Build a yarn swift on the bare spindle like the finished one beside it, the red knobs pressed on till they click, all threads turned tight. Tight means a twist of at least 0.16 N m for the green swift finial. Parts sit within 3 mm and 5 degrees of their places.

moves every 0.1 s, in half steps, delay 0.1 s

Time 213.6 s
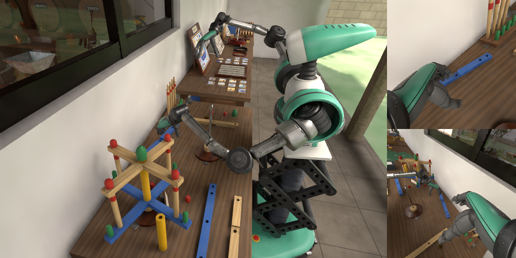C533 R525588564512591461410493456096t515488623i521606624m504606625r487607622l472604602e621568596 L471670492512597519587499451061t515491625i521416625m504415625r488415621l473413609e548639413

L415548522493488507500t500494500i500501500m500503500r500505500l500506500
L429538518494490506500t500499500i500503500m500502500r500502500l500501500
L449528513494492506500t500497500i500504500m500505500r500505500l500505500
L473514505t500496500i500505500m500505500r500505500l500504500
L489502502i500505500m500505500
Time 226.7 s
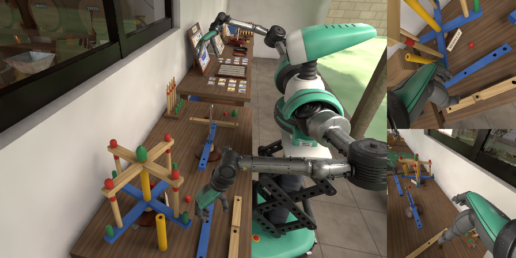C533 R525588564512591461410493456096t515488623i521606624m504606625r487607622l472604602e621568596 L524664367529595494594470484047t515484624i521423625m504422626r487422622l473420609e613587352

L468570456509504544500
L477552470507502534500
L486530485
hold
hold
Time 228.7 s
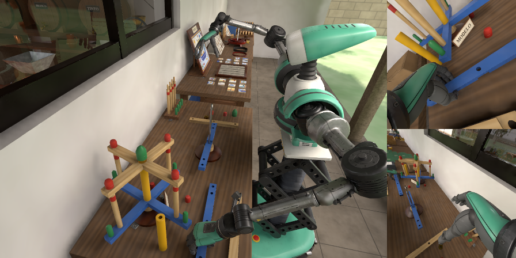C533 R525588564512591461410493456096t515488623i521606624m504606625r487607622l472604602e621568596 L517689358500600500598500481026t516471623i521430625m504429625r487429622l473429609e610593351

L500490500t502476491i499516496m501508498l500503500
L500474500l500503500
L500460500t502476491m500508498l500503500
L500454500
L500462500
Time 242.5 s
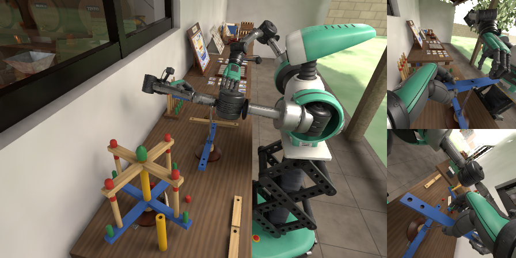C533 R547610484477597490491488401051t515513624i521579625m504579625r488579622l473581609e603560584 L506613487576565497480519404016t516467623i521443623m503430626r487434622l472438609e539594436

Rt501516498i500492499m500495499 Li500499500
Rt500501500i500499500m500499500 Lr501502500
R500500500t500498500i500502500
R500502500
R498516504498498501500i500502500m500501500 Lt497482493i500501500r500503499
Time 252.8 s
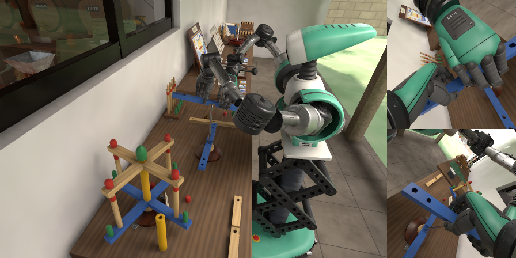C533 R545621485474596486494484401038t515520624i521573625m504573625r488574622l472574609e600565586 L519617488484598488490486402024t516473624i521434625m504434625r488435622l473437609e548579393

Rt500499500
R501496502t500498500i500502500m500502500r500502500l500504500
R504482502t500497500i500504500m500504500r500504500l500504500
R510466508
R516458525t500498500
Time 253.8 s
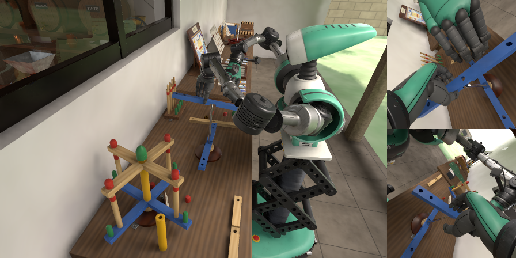C533 R550613502474596486494484401046t515516624i521577625m504577625r488578622l472579609e614572596 L519617488484598488490486402024t517473624i521434625m504435625r488436622l473437609e548579393

R504500521 Lt499473490i499516495
R501500506 Li499515495m501509497
Lt499474491
hold
R499498503499502498500 Lt498474491
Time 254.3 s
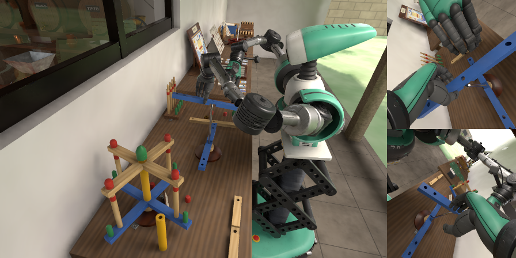C533 R550613503474596486494484401046t515516624i521577625m504577625r488578622l472579609e616574597 L519617488484598488490486402024t516473624i520434625m504435625r487436622l473437609e548579393

R493488523497504495500
R486478549493510493500
R478468575488514489500
R473460592484518486500 Lt499472490i500515495
R471456601483518485500 L500494500503504498500
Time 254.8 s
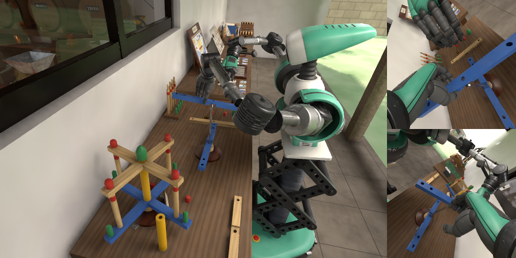C533 R546605520481596479482476405046t515516624i521577625m504577625r488578622l472579609e622579601 L519617488484598488489486402024t516473624i520434625m504435625r487436622l473437609e548579393

R469454602483518487500 L500490500506506494500
R469454602483518487500 L499486498506508491500
R471456601483518487500 L499486498506508491500
R472456602481518488500 L498488497506508491500
R472456602482516490500 L497490495506508491500
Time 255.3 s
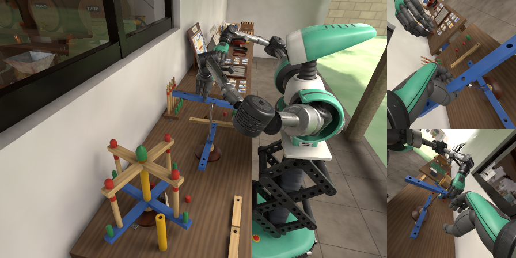C533 R538593546487593465464463415046t515516624i521577625m504577625r488578622l472579609e627583603 L519614488490599495482493402024t516473624i520434625m504435625r487436622l473437609e548581392

R471456601482516490500 L497492495505510490500
R474460594483514492500 L496494493505510490500
R478468578485512495500 L496496493505510490500
R483476556489510497500 L496494493505508492500
R492486529 L497494492504508491500t498472490
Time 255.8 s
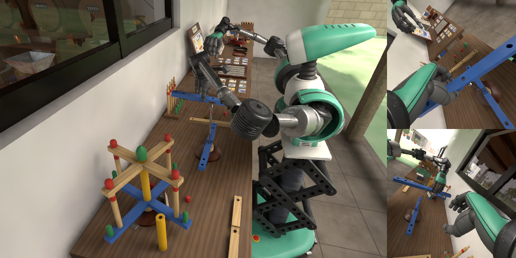C533 R532585565487588455453454424046t515516624i521577625m504577625r488578622l472579609e625582602 L518613487497600499474499403024t516473624i520434625m504435625r487436622l473437609e547584392

L497494492504508491500
L499496494503506493500
R501500497500500500500
R500500500
hold
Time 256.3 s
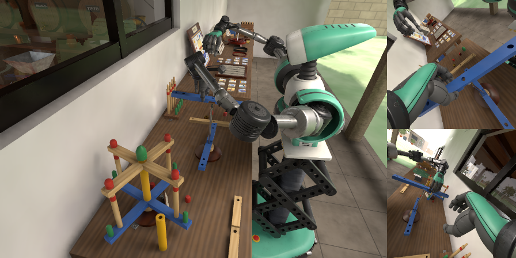C533 R532584566487588454453454425046t515516624i521577625m504577625r488578622l472579609e624582602 L518612486502600502470502405024t515474624i520434625m504435625r487436622l473437609e546586393

L500500500
L500504500499498498500
L499508503497494495500
L499510503495494496500
L499510503
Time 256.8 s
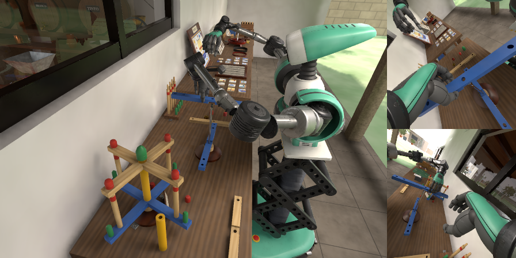C533 R532584566487588454453454425046t515516624i521577625m504577625r488578622l472579609e624582602 L518614486504600500473501404024t515474624i520434625m504435625r487436622l473437609e546586393

L500510500
L502510499e502496496
Re498506501 L502510499
L500510500
L500512500
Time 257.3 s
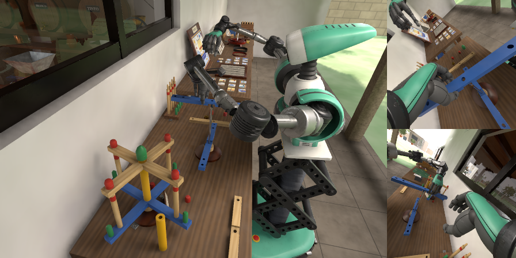C533 R532584566487588454453454425046t515516624i521577625m504577625r488578622l472579609e624583602 L518618486504600499473500404024t515474624i520434625m504435625r487436622l473437609e546586393

L500510500
L502510499
L502510499
L500510500
L500508500
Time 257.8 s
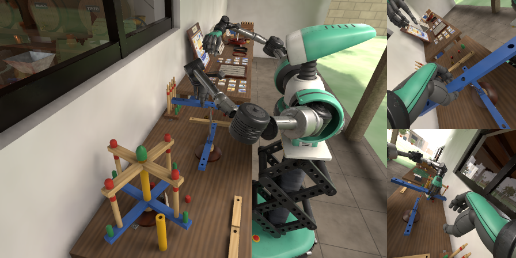C533 R532584566487588454453454425046t515516624i521577625m504577625r488578622l472579609e624583602 L518621486504600499473500404024t515474624i520434625m504435625r487436622l473437609e546588392

hold
hold
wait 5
L502496499501500497500
L502498499
L501506497
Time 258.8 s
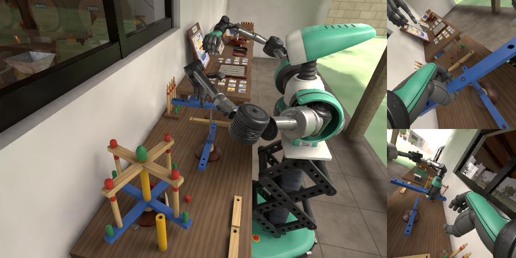C533 R532584566487588454453454425046t515516624i521577625m504577625r488578622l472579609e624583602 L518621486505600500473501404024t515474624i520434625m504435625r487436622l473437609e546588392

L501516497500498500500
L502532499
L501550502
L500570500e500522493
L500584500e500524493
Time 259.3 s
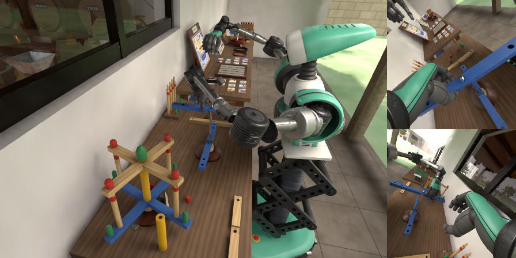C533 R532584566487588454453454425046t515516624i521577625m504577625r488578622l472579609e624583602 L518631486505600499474501403024t515474624i520434625m504435625r487436622l473437609e546592391

L502588499e500530493
L502588499e497534499
L500586500e499532498
L503588501e498532501
L503586501e498534504
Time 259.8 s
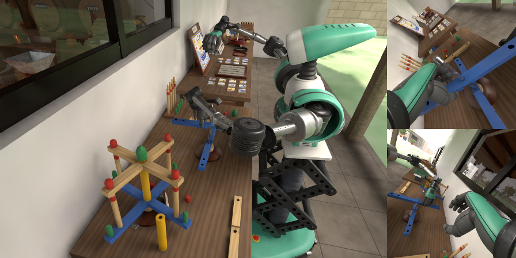C533 R532584566487588454453454425046t515516624i521577625m504577625r488578622l472579609e624583602 L518655486505600499474501403024t515474624i520434625m504435625r487436622l473437609e546600390

L500576500e498530504
L500560500e497524507
L500544500
L500528500
L502524499
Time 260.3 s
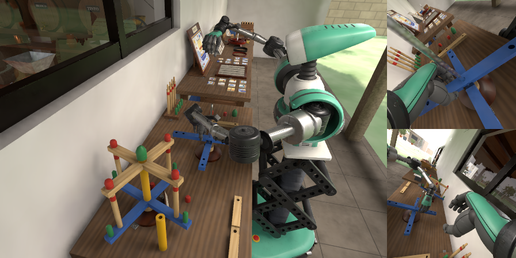C533 R532584566487588454453454425046t515516624i521577625m504577625r488578622l472579609e624583602 L518670486505600499474501404024t515474624i520434625m504435625r487435622l473437609e545606391

L502512499
hold
hold
L500498500
L500498500500502500500
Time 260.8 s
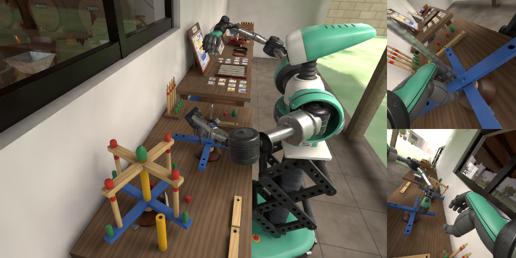C533 R532584566487588454453454425046t515516624i521577625m504577625r488578622l472579609e624583602 L518672485504600499474501403024t515474624i520434625m504435625r487435622l473437609e545607391

L498500501
L498504501
L500508500
L500510500
L500510500
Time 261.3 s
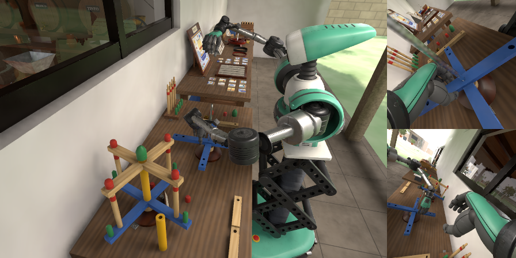C533 R532584566487588454453454425046t515516624i521577625m504577625r488578622l472579609e624583602 L518674486504600499473501404024t515474624i520434625m504435625r487435622l473437609e545608392

L500510500
L501508502
L501504502
hold
L502500499
hold
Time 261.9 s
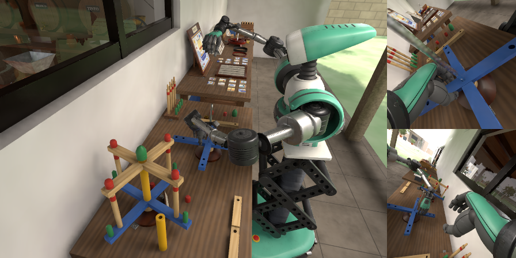C533 R532584566487588454453454425046t515516624i521577625m504577625r488578622l472579609e624583602 L518675486504600499473501404024t515474624i520434625m504435625r487435622l473437609e545609392

hold
hold
Lt499485496i501508498m500505498r500503499
Lt501500500i500501500m500501500r500501500
Lt500501500i500499500m500499500r500499500l500499500
Lt500501500i499498500m500498500r500498500l500498500
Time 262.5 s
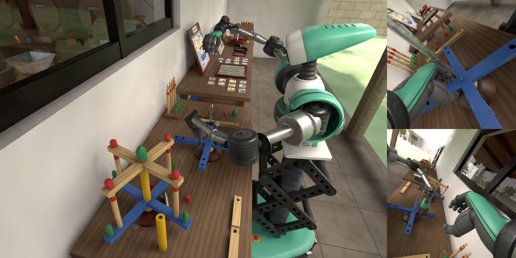C533 R532584566487588454453454425046t515516624i521577625m504577625r488578622l472579609e624583602 L518675486504600499473501404027t515476624i521434625m504434625r487435622l473437609e545609392

Lt499501500i500498500m500497500r500497500l500497500
Lt500502500i500497500m500497500r500497500l500496500
L500500500
Lm500498500r500497500l500496500
L500488500t500505500i500494500m500494500r500493500l500490500
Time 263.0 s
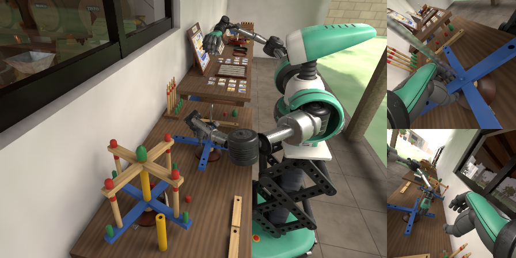C533 R532584566487588454453454425046t515516624i521577625m504577625r488578622l472579609e624583602 L518675486505600499473501404033t515478624i521430625m504430626r487430622l473431609e545609392

L498466501t500506500i500493500m500492500r500491500l500488500
L498450501l500491500e500476496
L497448499e499474498
L499462498
hold
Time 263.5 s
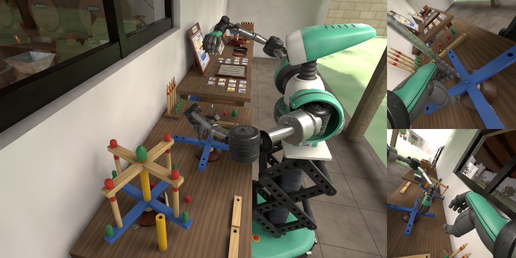C533 R532584566487588454453454425046t515516624i521577625m504577625r488578622l472579609e624583602 L518665486504600499473501404046t515484624i521423625m504422626r487422622l473420609e545604391

hold
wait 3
Li500498501
Lt500507502i501491502m500496501r500506498l500501500
Lt500517501i502485501m501486501r501523487l502516497
Lt500524499i503477499m502477500r502534467l506536482
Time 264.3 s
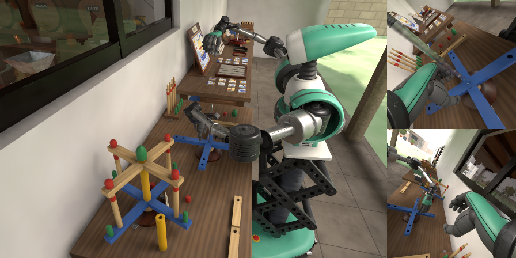C533 R532584566487588454453454425046t515516624i521577625m504577625r488578622l472579609e624583602 L518665486505600499473501404060t515491626i522414627m504418627r487431619l473424609e545604391

Lt500522497i502480497m502476499r503530453l506539460
Lr502516462l504523458
Lr501504480l501506469
Ll500500489
Lr500499495l500500495
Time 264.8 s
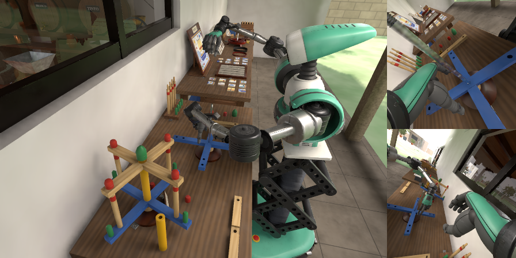C533 R532584566487588454453454425046t515516624i521577625m504577625r488578622l472579609e624583602 L518665486505600499473501404096t515512623i523399626m506394626r490461570l479462562e545604391

Lr500500498
Lr500500498
Lr500500498l500499499
Lr500500498
Lr500499499
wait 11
L493472500498494497500t500496502i500499500m500503500
L485444498497486492500t500492502i501500500
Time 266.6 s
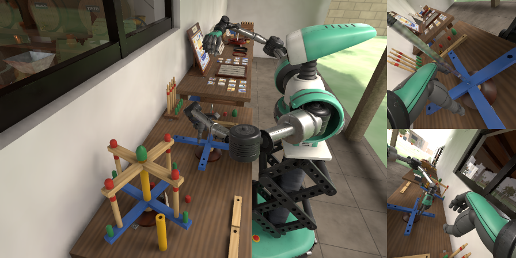C533 R532584566487588454453454425046t515516624i521577625m504577625r488578622l472579609e624583602 L518665486505600499473501404096t515512623i523399626m506394626r490460566l478461560e545604391

L475414497496478490500t500491502i500502500m500508500
L470400493496474486500t500494501i500505500e499456503
L467390488497470483500t500491500i500510500m500510500e503450501
L465392482497468483500t500492500i500510500m500512500
L464394468498466485500i500510500m500512500
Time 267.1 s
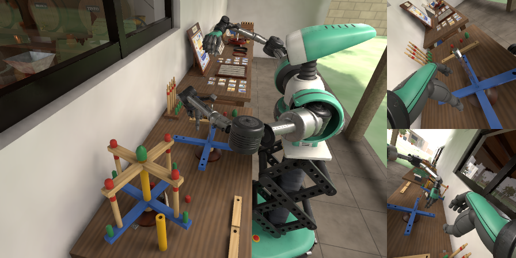C533 R532584566487588454453454425046t515516624i521577625m504577625r488578622l472579609e624583602 L511641484517599499495499400080t515500626i523406626m506405626r490460566l478461560e545594392

L465400451498464485500t500495499i500510500m500512500
L465410432500462486500t500492500i500510500m500511500
L466424420502462487500t500491500i500509500m500505500e528474459
L468440407503464489500t500491500i500504500m500505500e536484452
L472452398502464492500t500500499i500502499m500503499e538490451
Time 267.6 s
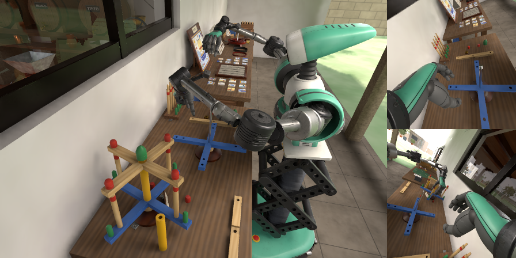C533 R532584566487588454453454425046t515516624i521577625m504577625r488578622l472579609e624583602 L502617468528596507528498404053t515489625i523421626m506420626r490460566l478461560e552587383

L474468391502466492500t501489498i500508498m500509498r500500498l501500498e543500447
L479480386503468493500t500498500i500501500m500501500r500501500l501500500
L479490383502470496500t501492499i500503500m500503500r500500499
L481492382501472497500t500502501i500496501m500496501r500500501l500500501
L482494384502472496500
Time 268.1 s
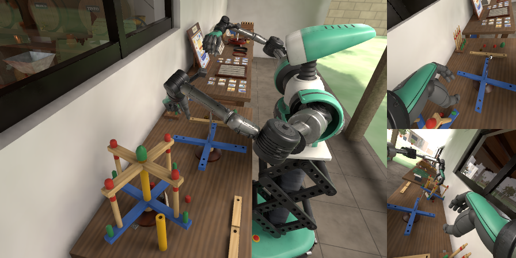C533 R532584566487588454453454425046t515516624i521577625m504577625r488578622l472579609e624583602 L495611437530594519557499418041t515481624i523425625m506426625r490460566l479461559e563590369

L482496384502472496500
L482496384503470498500t500501500e539506471
L482496384502472499500
L482494384502472499500
L482496384502472496500
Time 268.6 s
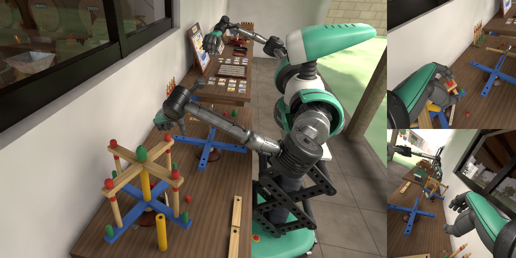C533 R532584566487588454453454425046t515516624i521577625m504577625r488578622l472579609e624583602 L491610410526592528574499433046t515484625i523423626m506423625r490460566l479461559e572592362

R500500500 L482496384503470498500
L482496384503470498500
L484498383503470498500
L483504386503470498500
L484522392503468498500
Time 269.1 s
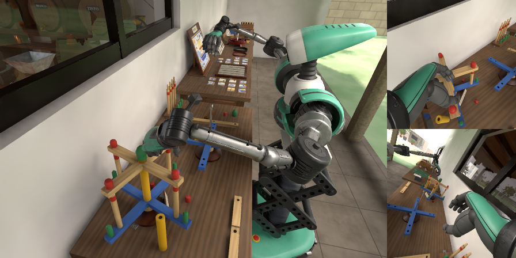C533 R532584566487588454453454425046t515516624i521577625m504577625r488578622l472579609e624583602 L486609380519591538590499456046t515484625i523423626m506423625r490460566l479461559e575593361

L486544398504464500500
L489572415504462500500
L493592436506464499500
L497604462506468499500
L500604481507472500500
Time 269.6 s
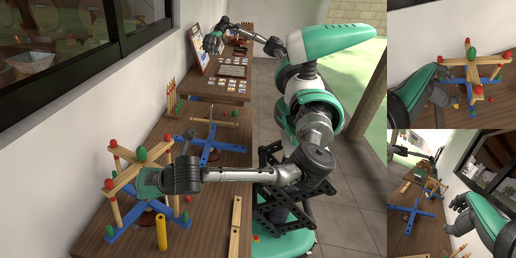C533 R532584566487588454453454425046t515516624i521577625m504577625r488578622l472579609e624583602 L482628357506588547599499488046t515484625i523423626m506423625r490460566l479461559e581599357

L502588492506478501500
L502564496503484501500
L502534499500490500500
L500512500500496500500
hold
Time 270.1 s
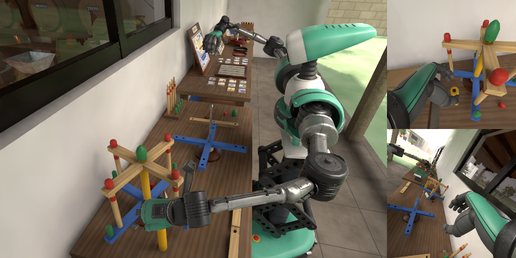C533 R532584566487588454453454425046t515516624i521577625m504577625r488578622l472579609e624583602 L483643356500587550600499501046t515484625i523423626m506423625r490460566l479461559e587601355

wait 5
L498498501
hold
hold
hold
L503524501
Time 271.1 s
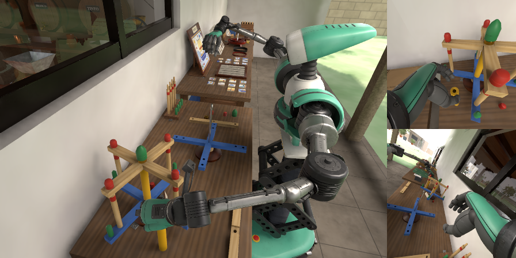C533 R532584566487588454453454425046t515516624i521577625m504577625r488578622l472579609e624583602 L482643356500587550600499501046t515484625i523423626m506423625r490460566l479461559e586601355

L504546500t500497500i500503500m500503500
L504556500t500495500i500505500m500505500
L502546499t500495500i500505500
L500528500t500495499r500500499
L500510500t500498500r499500500
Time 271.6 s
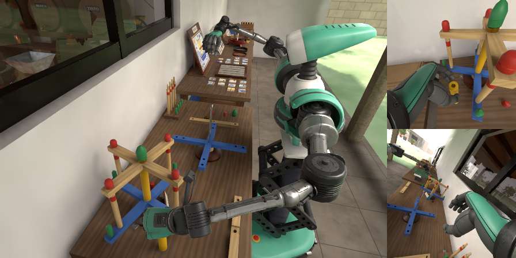C533 R532584566487588454453454425046t515516624i521577625m504577625r488578622l472579609e624583602 L483653356500587550600499501037t515479625i523427626m506427625r490460566l479461559e586603355

Lr499500500
Lt500499500i500504500m500503500r500500501
Lt500496500i500506500m500505500r501500500
Lt500495500i500506500
Li500506500m500505500
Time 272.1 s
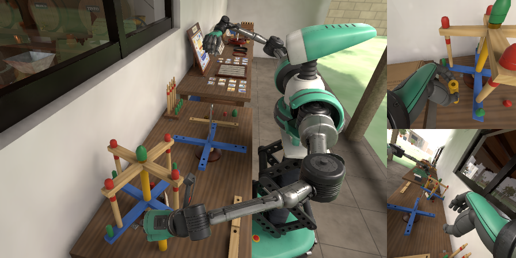C533 R532584566487588454453454425046t515516624i521577625m504577625r488578622l472579609e624583602 L483654356500587550600499501028t515475624i523433626m506432625r490460566l479461560e586603355

Lt500496500m500505500
Lt500498499i500502499m500501499
Lt500493498i500504499m500502499r499500498l500500499
Lt501488497i499505498m500503498r499500497l500500497
Lm500504498l501500497
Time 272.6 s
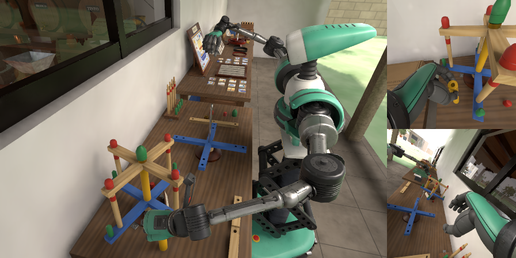C533 R532584566487588454453454425046t515516624i521577625m504577625r488578622l472579609e624583602 L483654356500587550600499501021t515471624i524436625m506434625r490460565l479461558e586603355

L501488502t501489497i499506498m500506498r500500497
L501476502i499507498r500500497l501499498
L500470500t501489497l501500498
L502472499r500500497l500500498
L502482499t501488497m500506498l500500498
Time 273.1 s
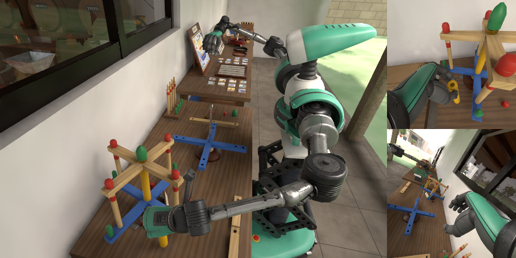C533 R532584566487588454453454425046t515516624i521577625m504577625r488578622l472579609e624583602 L483649356500587550600500501020t515471624i523437625m506435625r490460561l479460555e587602355

L502492499r500499497l500500498
Lt501486496i499507498m500507498l500499498
Lt501485496i499508498r500499498l500499498
L500496500m500508498r500499498
L510478496501506497500l500499499
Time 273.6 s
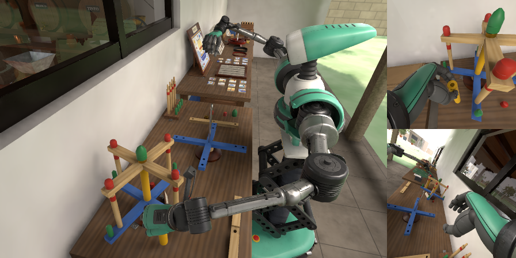C533 R532584566487588454453454425046t515516624i521577625m504577625r488578622l472579609e624583602 L483648356500587550600499501020t515471624i524437625m506435625r490459557l478459552e587602355

L521456492502514492500r500499499l500499499
L531432490503522486500
L539418490503528482500
L545408496503532482500t502484496r499498499
L546406509500534481500
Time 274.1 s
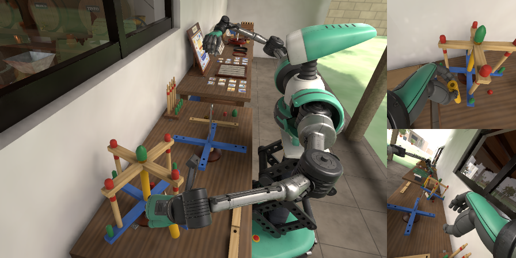C533 R532584566487588454453454425046t515516624i521577625m504577625r488578622l472579609e624583602 L492630354520584550598488482020t515471624i524437625m507435625r490458556l478458551e581599357

L547408530499534484500
L545414550499532487500t501485496i499507498m499507497
L542426568499528491500t501487496
L537436583500524496500t501488496i499506498m499506497
L531450596500520500500t501489497
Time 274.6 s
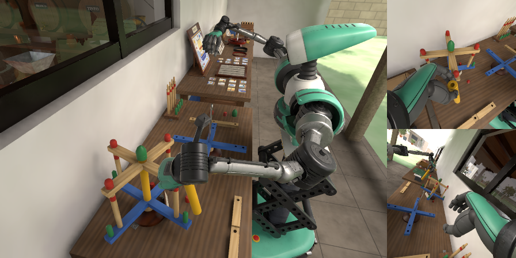C533 R532584566487588454453454425046t515516624i521577625m504577625r488578622l472579609e624583602 L504609369540582541587479456020t516471624i524437625m506436625r489457556l478458551e579596358

L525460605499516503500t501488497
L522468607500514504500t501485496i499507498m500507498
L523470608501512506500t501484495
L522472607503512505500t501483495i499508498
L523472608503512505500m500508497e498494501
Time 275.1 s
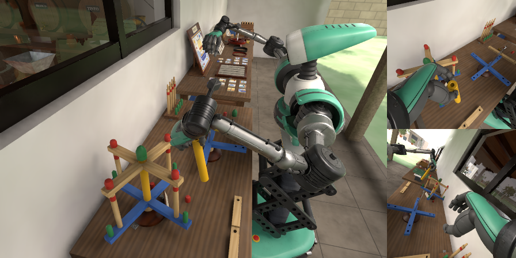C533 R532584566487588454453454425046t515516624i521577625m504577625r488578622l472579609e624583602 L510601396541584536582483446019t515470624i524438625m506435625r489457556l478458551e583596357

L521472609501512506500e493490504
Re503496498 L520470608503512508500e490486506
L522472607504512507500t502486496i498507498
L522470607503512505500m500507497
L521470605503512505500t501487496
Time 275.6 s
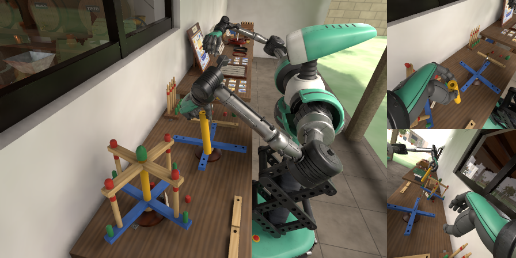C533 R532584566487588454453454425046t515516624i521577625m504577625r488578622l472579609e625582602 L515594422540586533577488438019t516471624i524437625m506436625r489457556l478458551e579593359

L521472605501512506500i499507498
L521472605501512506500t501486496
L522470607504512507500
L522470607504512507500t501484496i499508498e462474530
Re498506501 L521472605503512505500e461468536
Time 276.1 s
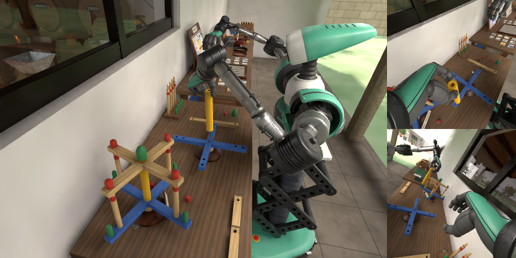C533 R532584566487588454453454425046t515516624i521577625m504577625r488578622l472579609e625582602 L520587449538587530570494429019t516471624i524438625m506436625r489457556l478458551e568588366

L522472604503512505500t501485496
L521472602503510505500t501486496i499507498
L520470603504510507500t500488497i499506498m500505498
L518474597504510507500t500490497i499505498
L518480578503508505500t500491498m500504499e472472546
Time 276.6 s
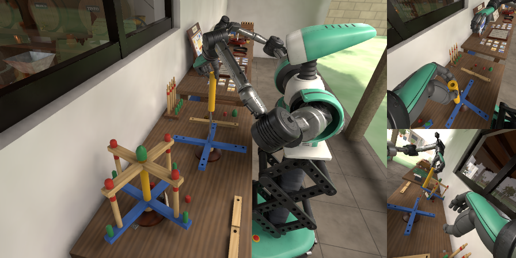C533 R532584566487588454453454425046t515516624i521577625m504577625r488578622l472579609e624583602 L526579478536589528562499422020t515471624i524438625m506435625r489457556l478458551e557580379

L513484555502506503500t501492498i499504499
L506490529t501489497i499505499m500506498
Lt501488497
Li499506498
Lt501489497
